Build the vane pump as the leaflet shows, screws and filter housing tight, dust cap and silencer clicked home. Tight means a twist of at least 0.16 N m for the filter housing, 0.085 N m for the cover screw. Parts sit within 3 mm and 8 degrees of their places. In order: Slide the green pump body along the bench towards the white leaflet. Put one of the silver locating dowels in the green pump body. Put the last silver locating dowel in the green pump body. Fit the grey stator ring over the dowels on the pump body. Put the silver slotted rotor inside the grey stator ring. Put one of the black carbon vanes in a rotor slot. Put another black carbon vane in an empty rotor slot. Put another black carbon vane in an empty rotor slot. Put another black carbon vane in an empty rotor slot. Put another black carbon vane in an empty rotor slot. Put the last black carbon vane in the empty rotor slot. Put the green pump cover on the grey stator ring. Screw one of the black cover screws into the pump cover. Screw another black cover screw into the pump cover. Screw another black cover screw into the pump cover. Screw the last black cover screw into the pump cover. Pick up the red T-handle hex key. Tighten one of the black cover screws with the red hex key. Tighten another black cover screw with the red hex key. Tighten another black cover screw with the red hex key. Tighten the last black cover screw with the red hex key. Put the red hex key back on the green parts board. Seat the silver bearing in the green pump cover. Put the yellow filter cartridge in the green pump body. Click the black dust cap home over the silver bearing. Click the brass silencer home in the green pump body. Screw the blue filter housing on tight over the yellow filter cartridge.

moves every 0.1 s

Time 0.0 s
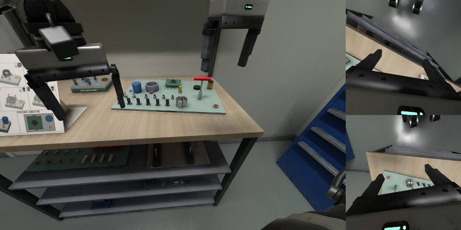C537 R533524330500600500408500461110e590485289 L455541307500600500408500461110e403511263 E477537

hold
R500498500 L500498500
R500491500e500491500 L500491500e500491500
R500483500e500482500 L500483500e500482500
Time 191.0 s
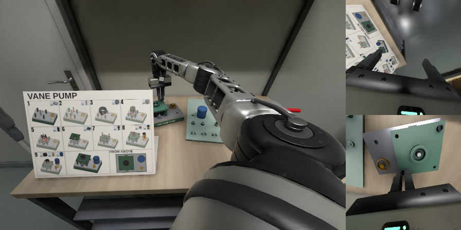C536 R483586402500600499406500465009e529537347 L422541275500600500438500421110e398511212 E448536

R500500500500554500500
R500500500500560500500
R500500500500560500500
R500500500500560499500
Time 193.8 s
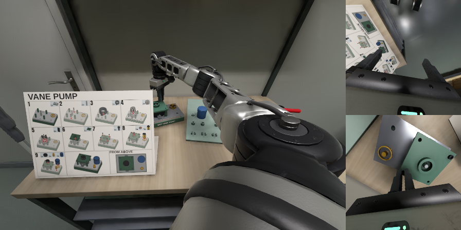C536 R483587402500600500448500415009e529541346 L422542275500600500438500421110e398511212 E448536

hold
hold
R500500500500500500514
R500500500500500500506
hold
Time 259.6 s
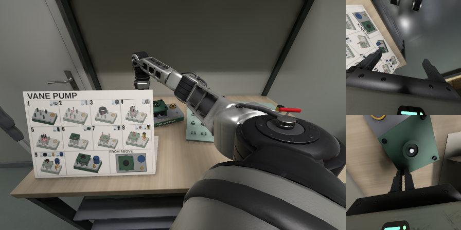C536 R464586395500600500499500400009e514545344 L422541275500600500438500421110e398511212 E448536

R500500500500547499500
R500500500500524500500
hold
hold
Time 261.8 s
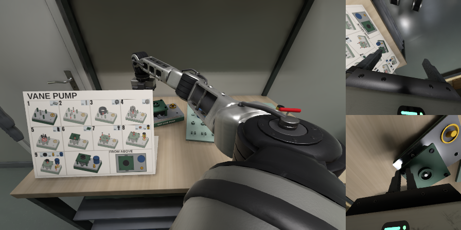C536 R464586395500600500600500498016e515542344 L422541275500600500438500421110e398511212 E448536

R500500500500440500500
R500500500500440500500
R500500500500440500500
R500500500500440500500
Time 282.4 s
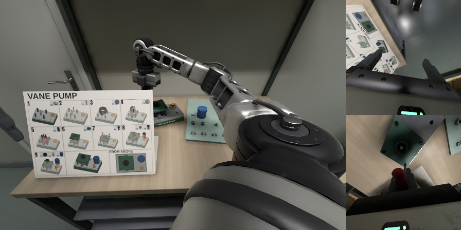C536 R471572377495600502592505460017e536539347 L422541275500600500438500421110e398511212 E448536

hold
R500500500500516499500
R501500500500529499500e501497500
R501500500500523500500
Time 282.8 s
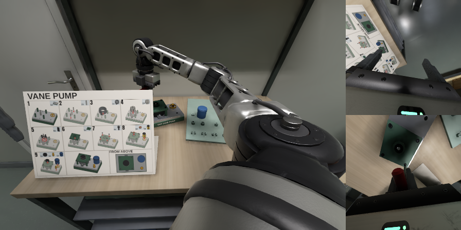C536 R471572377496600503582505443017e536538347 L422541275500600500438500421110e398511212 E448536

hold
hold
hold
R500500500499493499500
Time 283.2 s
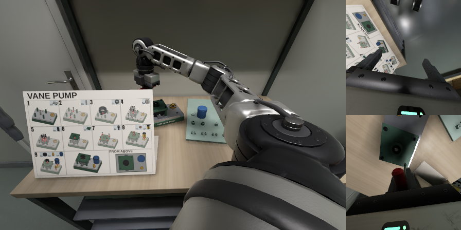C536 R471572377496600503577505437017e536538347 L422541275500600500438500421110e398511212 E448536

R499500500499487499500
R499500500500489500500
R500500500
hold
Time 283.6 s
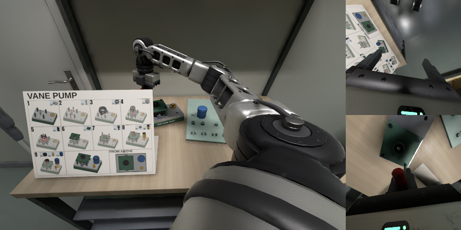C536 R471572377496600502585504447017e536538347 L422541275500600500438500421110e398511212 E448536

hold
R500493500
R500485501500496500500
R502483504501479499500
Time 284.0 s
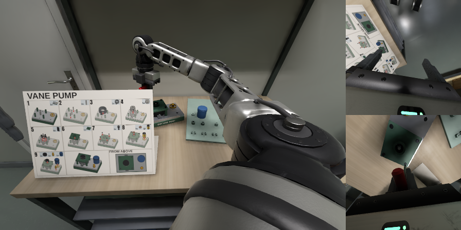C536 R471569377496600502586505449017e535537347 L422541275500600500438500421110e398511212 E448536

R505488508501461498500
R507493513501452498500
R507496515500450498500
R507498515500450498500
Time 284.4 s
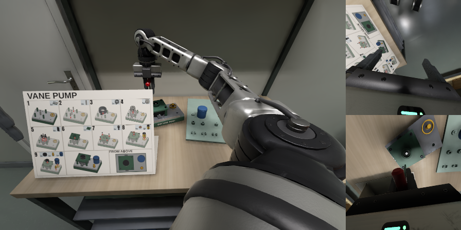C536 R474565382498600501599502510017e533534347 L422541275500600500438500421110e398511212 E448536

R508499515500450499500
R508500516500450499500
R508500516500450499500
R507500515500450499500
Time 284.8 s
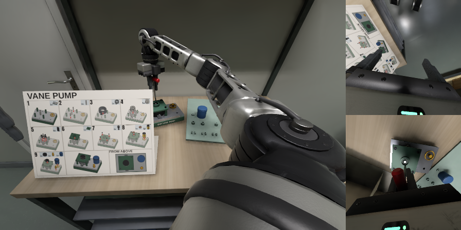C536 R477565388500600499567501574017e531533347 L422541275500600500438500421110e398511212 E448536

R508501515500450499500
R508501516499449499500
R508501516499449500500
R507503515499450500500
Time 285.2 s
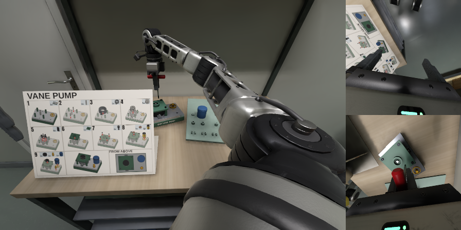C536 R480565395502600498500502600017e528531346 L422541275500600500438500421110e398511212 E448536

R507504515498450500500
R506507513498450500500
R506509510498454500500
R504507506499471500500
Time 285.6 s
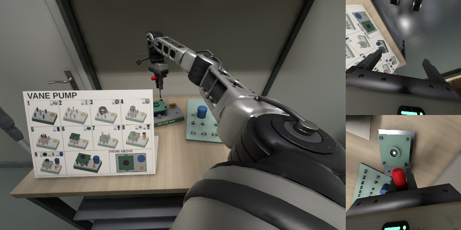C536 R483568400503600497435505576017e524530346 L422541275500600500438500421110e398511212 E448536

R501502502500489500500
hold
hold
hold
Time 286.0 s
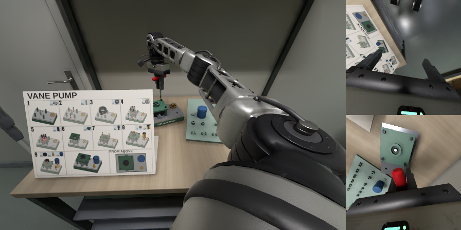C536 R483569401504600497428505569017e524530346 L422541275500600500438500421110e398511212 E448536

R500502500
R501503500
R501503500
R500503500
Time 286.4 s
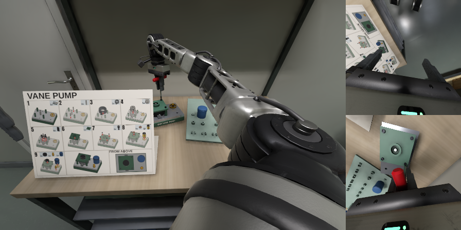C536 R484570401504600497428505569017e524530346 L422541275500600500438500421110e398511212 E448536

hold
R500502500
R500502500
R500502500
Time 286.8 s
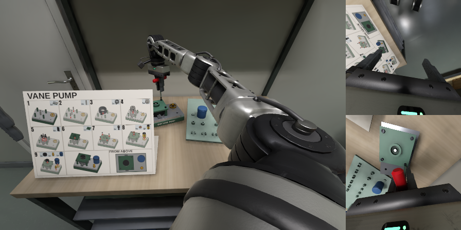C536 R484571401504600497428505569017e525531346 L422541275500600500438500421110e398511212 E448536

hold
R500501500
R500501500
hold
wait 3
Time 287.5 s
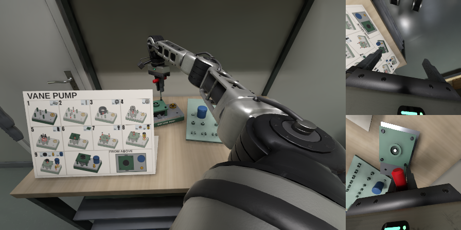C536 R484571401503600497428505569017e525531346 L422541275500600500438500421110e398511212 E448536

R499500500500525500500
R498500500500549500500
R498500501500559500500
R498500501500560500500
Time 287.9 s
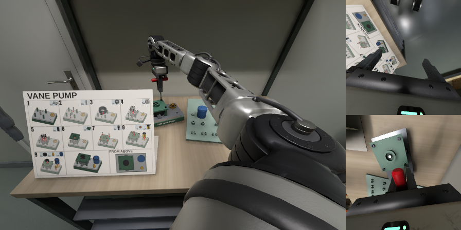C536 R483571401501600495476505597017e524531346 L422541275500600500438500421110e398511212 E448536

R498500502500561500500
R498500502500557499500
R499500501500536499500
hold
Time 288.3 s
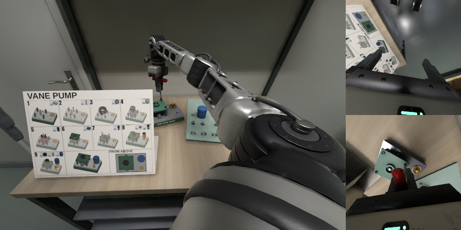C536 R482571401499600495548505588017e524532346 L422541275500600500438500421110e398511212 E448536

R500500500500503500500
R500500500500501500500
hold
R500500500500504500500
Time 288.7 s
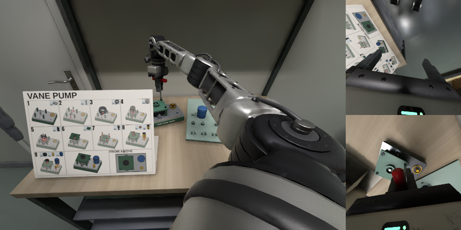C536 R482571401498600496550505587017e524532346 L422541275500600500438500421110e398511212 E448536

R500500501500524500500
R500500502500542500500
R500500501500534500500
hold
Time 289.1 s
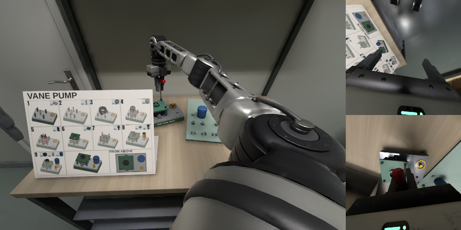C536 R482571402496600497581505559017e525532346 L422541275500600500438500421110e398511212 E448536

R500500500
hold
R500500500500504500500
R500500501500525500500
